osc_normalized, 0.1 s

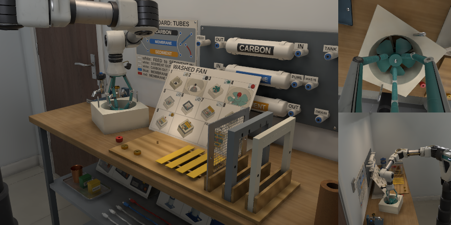R 554 -183 75, 0 0 -100, -63 -77 0, 47, tips 0 -29 200, 26 14 199, -26 15 199. Base. Camera -600 -951 513, 86 39 -32, 41 -91 -1

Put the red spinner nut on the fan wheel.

[0.000, 0.001, 0.103, 0.000, 0.000, 0.000, 0.51, 0.000, -0.007, 0.000, 0.000, 0.000, 0.000, 0.000, 0.000, 0.000, 0.000, 0.000, 0.000]
